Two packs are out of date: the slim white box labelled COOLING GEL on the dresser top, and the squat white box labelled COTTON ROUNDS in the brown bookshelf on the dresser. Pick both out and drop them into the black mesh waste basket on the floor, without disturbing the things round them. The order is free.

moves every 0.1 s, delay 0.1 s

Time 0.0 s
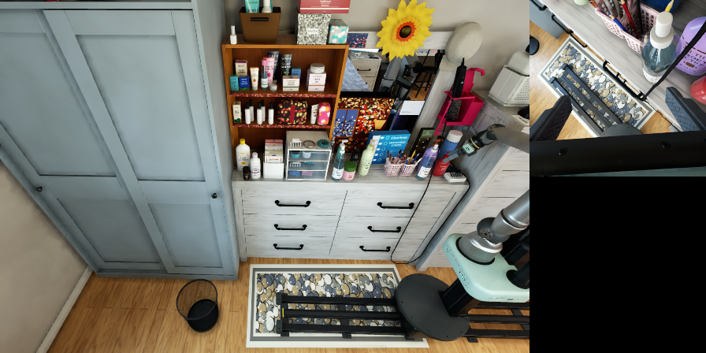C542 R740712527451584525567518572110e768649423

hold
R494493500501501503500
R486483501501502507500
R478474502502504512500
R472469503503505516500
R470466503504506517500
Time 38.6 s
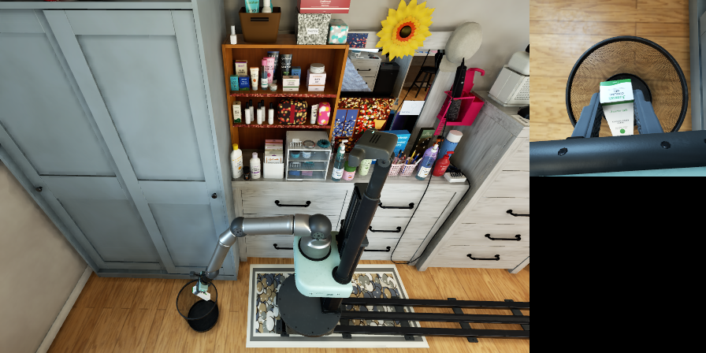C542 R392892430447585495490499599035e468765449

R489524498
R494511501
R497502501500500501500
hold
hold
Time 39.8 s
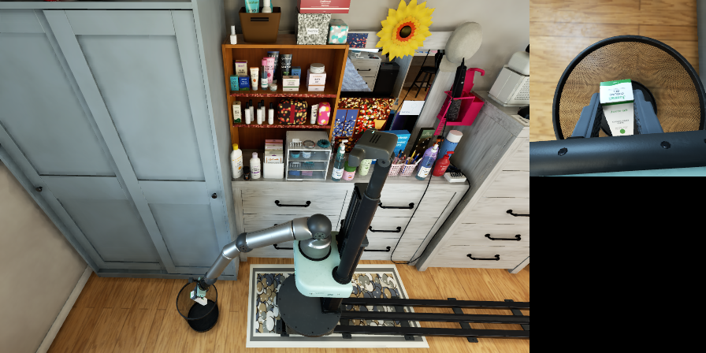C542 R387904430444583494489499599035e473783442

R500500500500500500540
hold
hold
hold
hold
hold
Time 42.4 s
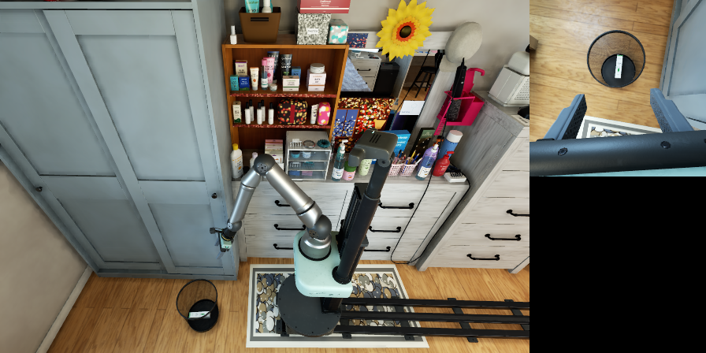C542 R433811449453588488476500597075e500680474

R524451527499501503500
R524451528499501503500
R523453528499501502478
R521456528499502502500
R519459527499502503500
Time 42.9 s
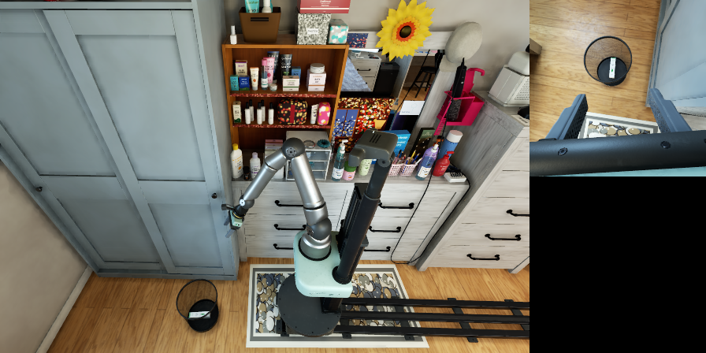C542 R446783464449585488478500597057e531662476

R518461526499502503500
R516462526499502504500e544491492
R515463526499502504500e540493491
R515464527499503504500e535494488
R514465526499503504500
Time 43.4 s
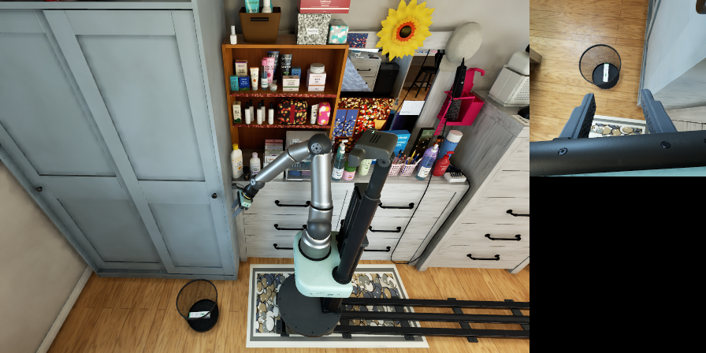C542 R456762478443582489482500598053e556655471

R515463529499503504500
R515460533499504505500
R515458536499505506500
R515456540499505508500e531505499
R515456543499506508500e530507504
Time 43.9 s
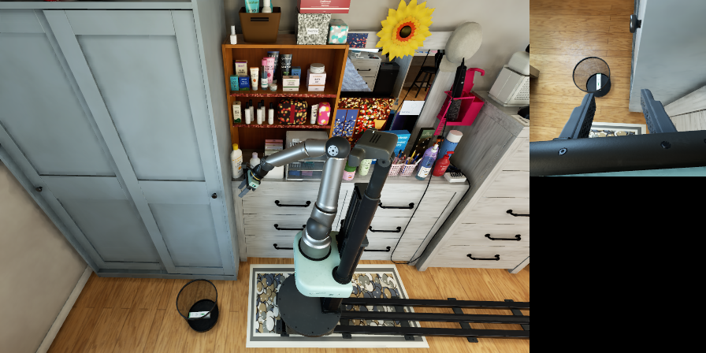C542 R464742495436577493489500599053e572652462

R514457546499507509500e524506504
R510460547500508510500e518506506
R508462551500509511500e515507511
R504466553501511512500e512509516
R498473554502513513500e509511521
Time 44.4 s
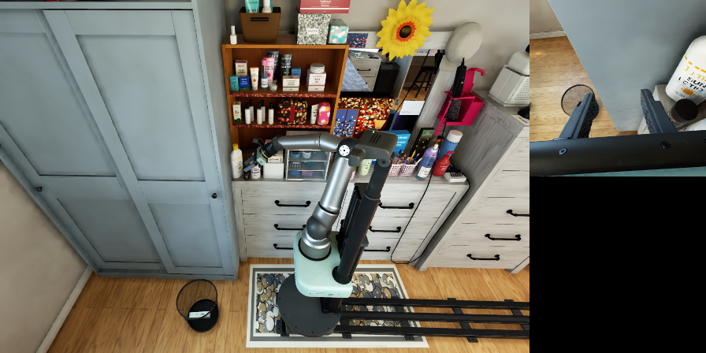C542 R471719521423564502503501600053e584656466

R494481551502513512500e507512525
R490489543502511511500e505512526
R488496534503510510500
R488501527503509508500
R489503521502508507500
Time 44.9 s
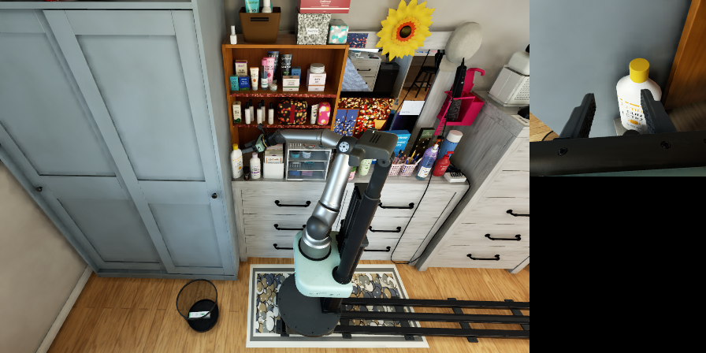C542 R467709546414546521524501597053e587662479

R490503516502506506500
R493503511502504503500
R496501504501502501500
hold
R500500500
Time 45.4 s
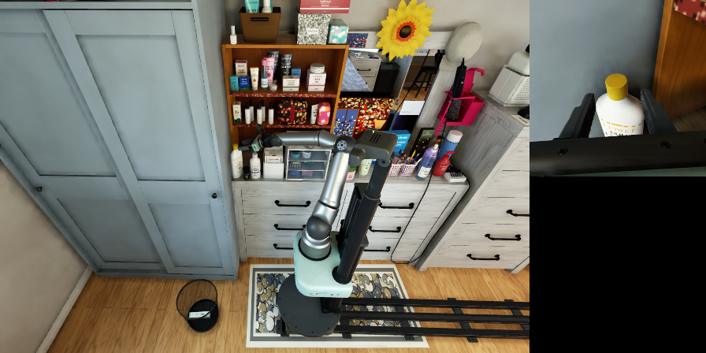C542 R462711554413538530533500594053e587667487

hold
R497501501
R492503502
R488505504
R486505505
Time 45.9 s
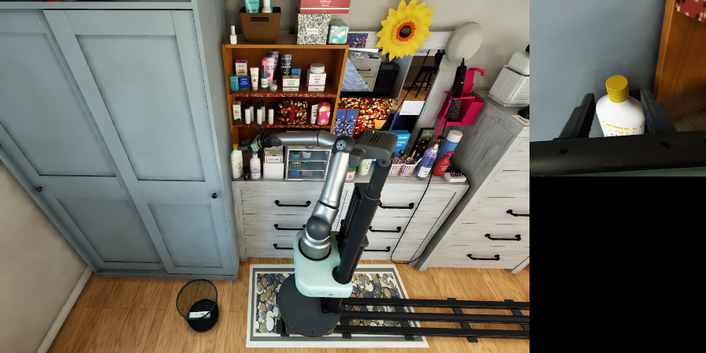C542 R461711554413538530533500594053e586667488

R487505505
R488505504501501501500
R491504503
R496502501500500500500
hold
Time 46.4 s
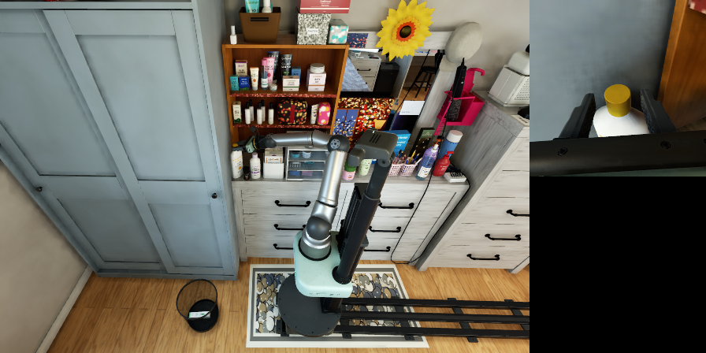C542 R454714556412537531534500594053e581670493

R500500500
R500500500500500500464
R500500500
hold
hold
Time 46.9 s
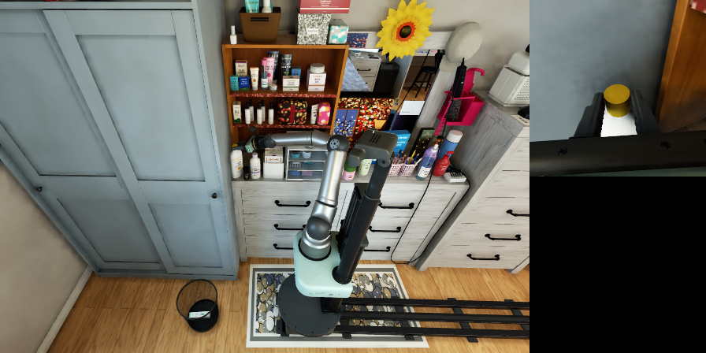C542 R454714556412537531533500594030e580669493

hold
R500498500
R500496500
R500494501500502500500
R501493502500503500500
R503495504500506500500
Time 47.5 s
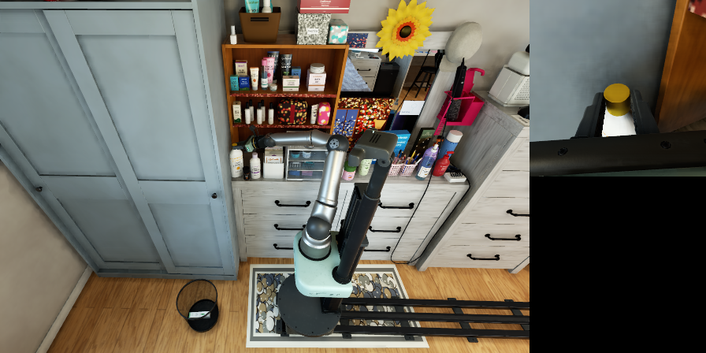C542 R454713556413538532534500594029e579668492

R505497506500510501500
R506499507500514501500
R506499508500516500500
R506499509501518500500
R507499510501519500500
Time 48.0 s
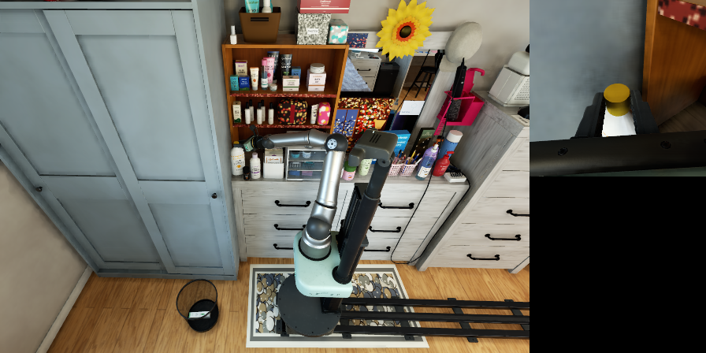C542 R456712560421538549553501585029e574662484

R508499510500519500500
R507499509500518500500
R508498510500518500500
R508498510500519500500
R507498509501518500500
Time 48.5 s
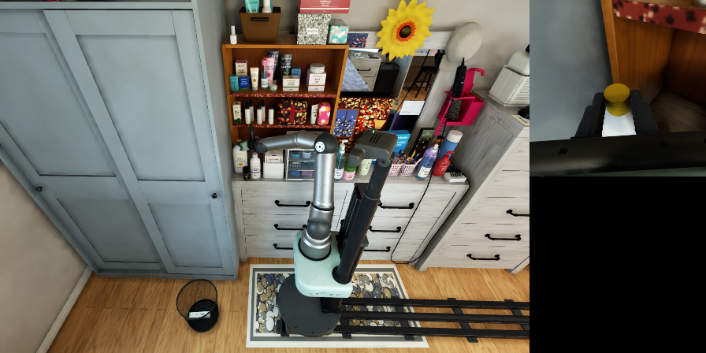C542 R460712566443538573579501561029e559655472

R507499509501516500500
R506500507500514500500
R504500504500511500500
R502499503500506500500
R502498503500503500500
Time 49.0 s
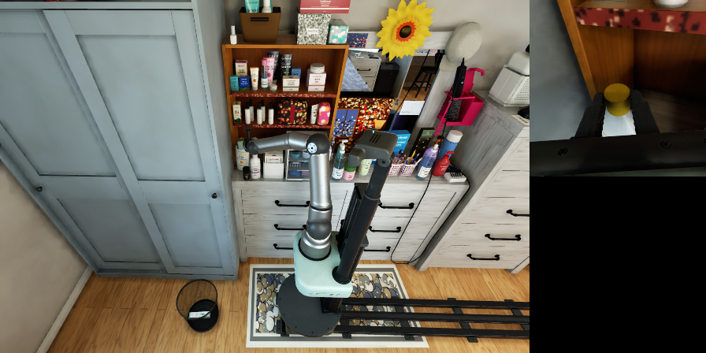C542 R463712570466538586593500537029e552655472

hold
hold
R500499499501500501500
hold
hold
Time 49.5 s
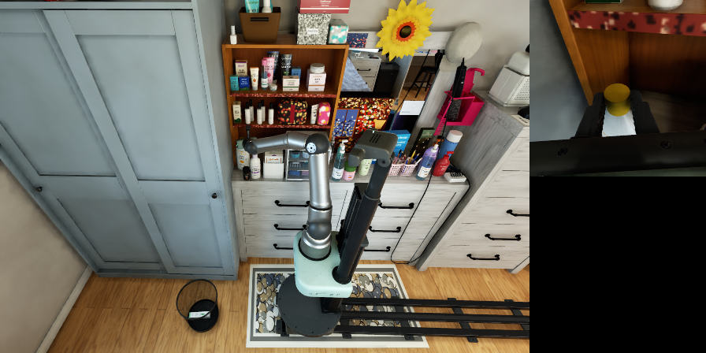C542 R463712571468537587594501534029e552656473

hold
hold
hold
R500499499
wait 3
R500499500501496500500
R500499500501492500500
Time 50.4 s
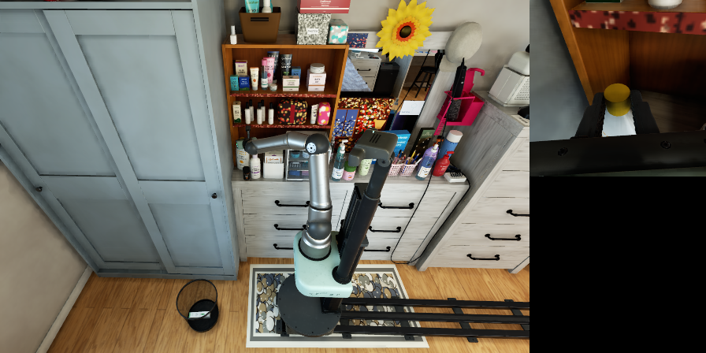C542 R463712570467537587594501535029e552656472

R501499500500488500500
R500499499500485499500
R501500499500485499500
R500501499500485500500
R500502499500487500500
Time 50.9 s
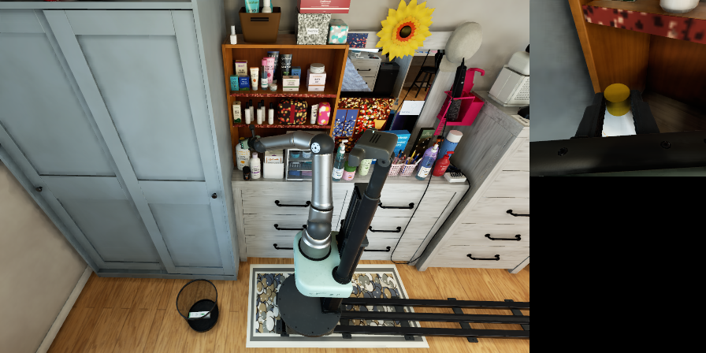C542 R463712570447538576582499557029e557655471

R501502500500491500500
R500501499501495500500
R500502500501498501500
R499502500500499501500
R500502500
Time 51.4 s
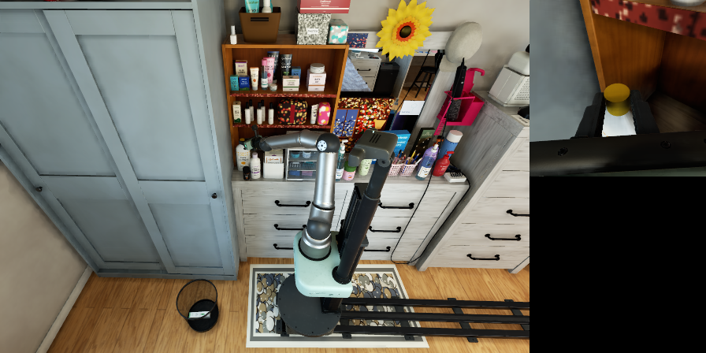C542 R463714570438537569575499566029e564657476

hold
R500501500500500500527
hold
R500500500
hold
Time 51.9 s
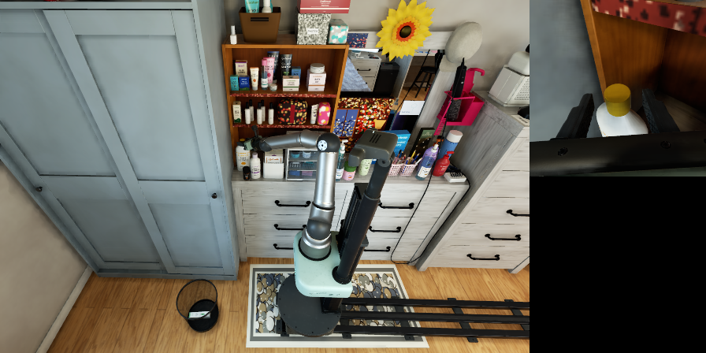C542 R463714570438537569574500567056e565657477

R501500499
R504497495
R508494491
R510492489
R510492489
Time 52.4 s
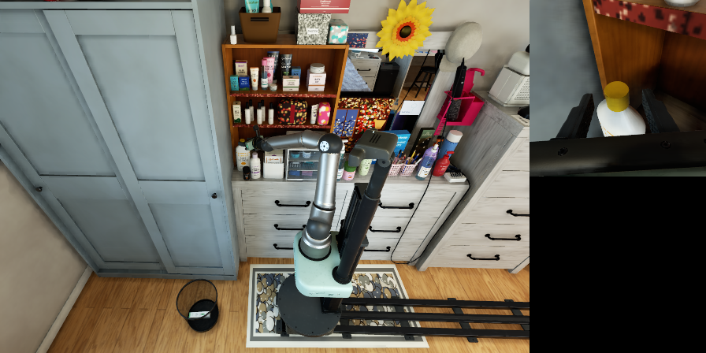C542 R466712567438537569574500567056e566656474

R508492489
R507494491
R504497495
hold
hold
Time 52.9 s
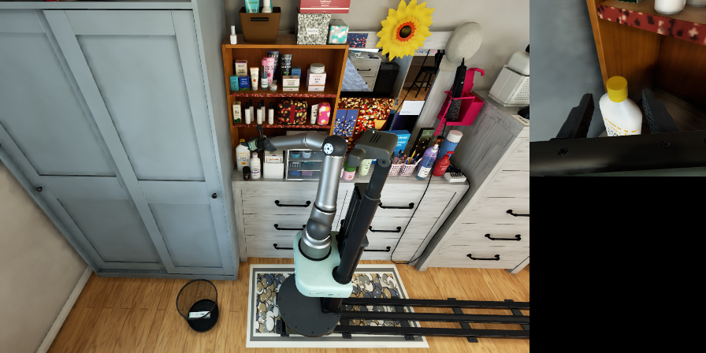C542 R469709563438537569574500567056e568653466

hold
R504495500501505501500
R507490498503510502500
R509484496504514502500
R512481497504517503500
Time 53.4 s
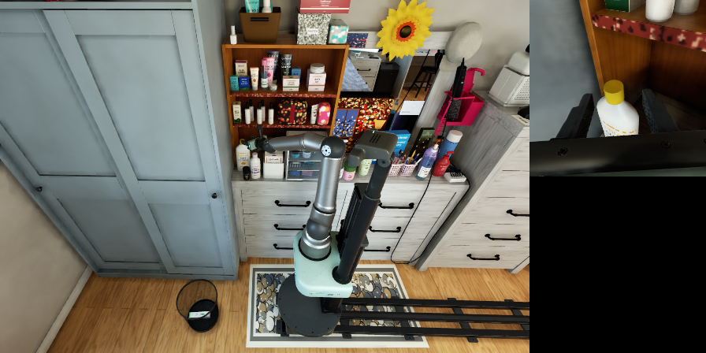C542 R471706562445534576581499559056e566652462

R511477495504517502500
R513477496504517501500
R513476496503516501500
R514474496502516500500
R516470496501517500500
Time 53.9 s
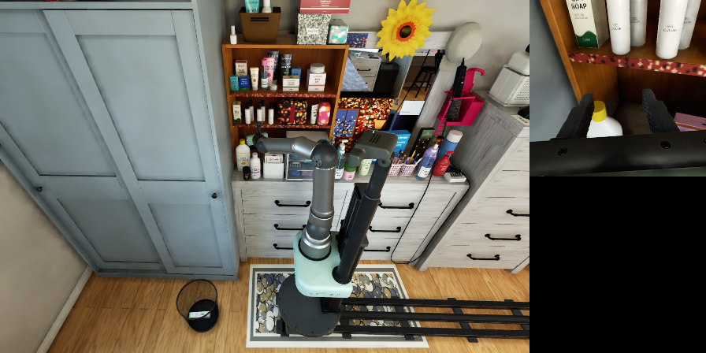C542 R478693560470527592595499531056e554649444

R518466496500518500500
R521459496498518499500
R525454497497518499540
R527451498495516499540
R528451500494513500531
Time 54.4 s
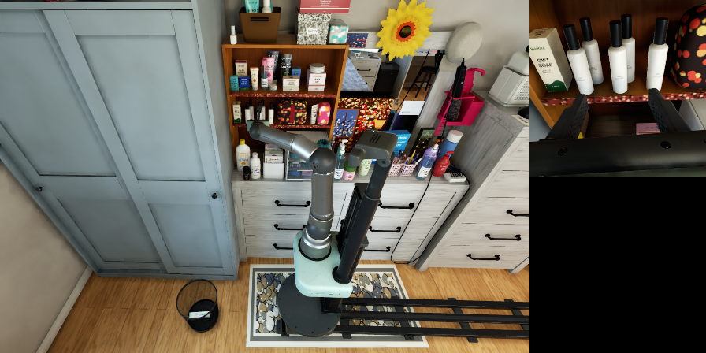C542 R490671559502530595600498498086e551649437

R530452503493510500500
R531453505493507500500
R534455508493504501500
R536457510493501501500
R537462513493497501500
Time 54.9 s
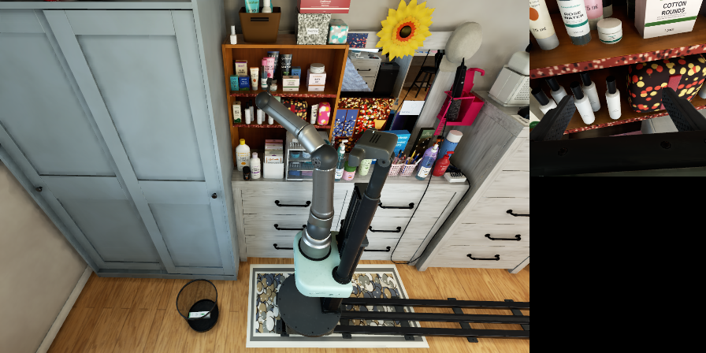C542 R507645561515543589599498485102e553649442

R538467515494494502500
R536474515496493502500
R531481514498492501500
R524487512499493501500e511501509
R518491509500495501500e510501508
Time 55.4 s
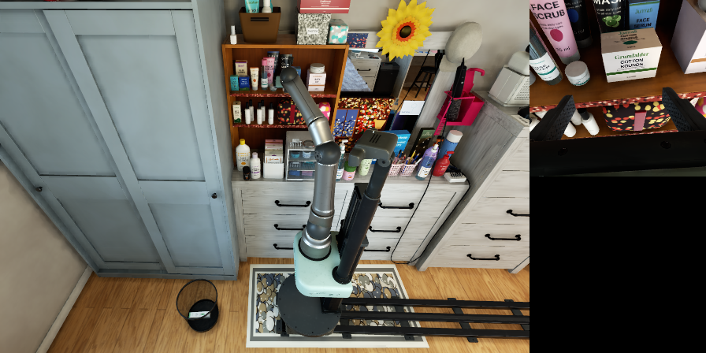C542 R526630569503551586600499497102e558649450

R511495505500497500500
hold
hold
hold
R501503510503500500500
R503506520505500500500
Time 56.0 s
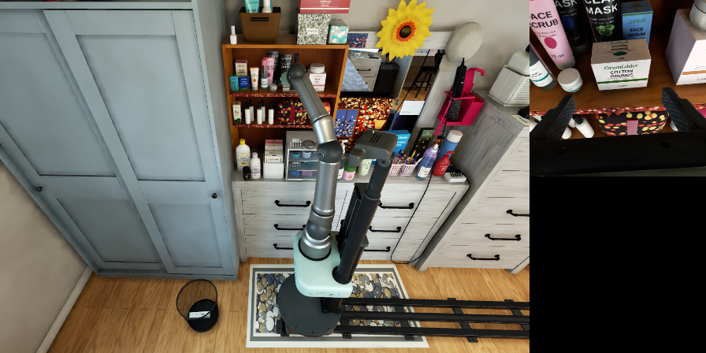C542 R530628571499551586600500501102e560650452

R505507524506500500500
R504506524506500500500
R502506522504500501500
R502507522502500500500
R501507520
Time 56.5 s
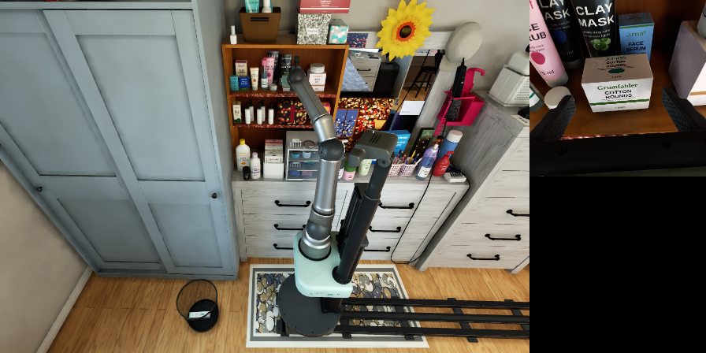C542 R531632583499543590600500501102e563651457

R500507520
R500506518
R500505515
R500502509
hold
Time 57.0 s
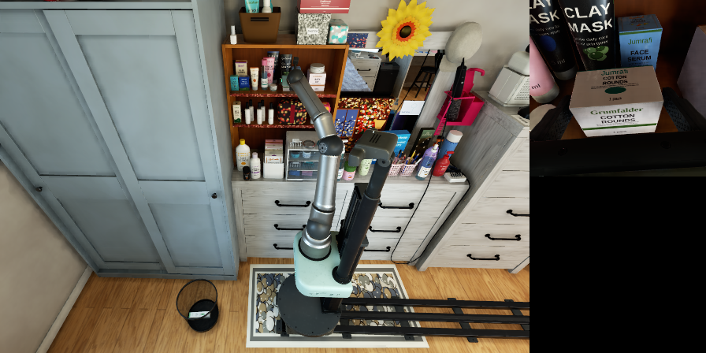C542 R531635593499543590600500501102e565654468

hold
R500500499501500500470
hold
hold
hold
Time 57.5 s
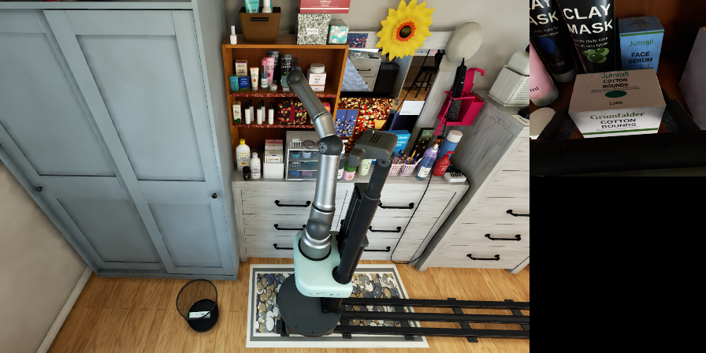C542 R531635594499542591600500501083e565654468

R500499500
R500496500
R500493499
R500490498
R500489497
R500493498
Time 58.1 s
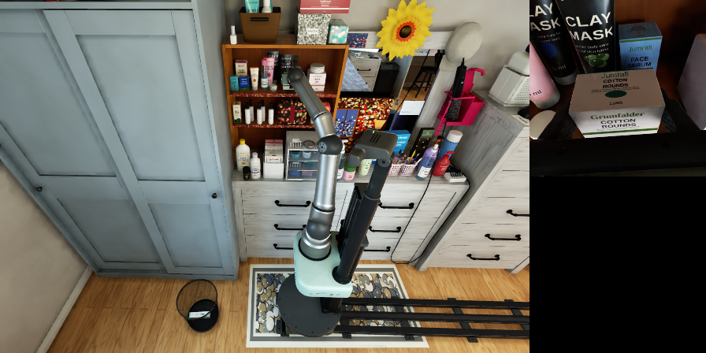C542 R531633594499542591600500501083e564654470

R500497499
hold
hold
R500499488
R500498475
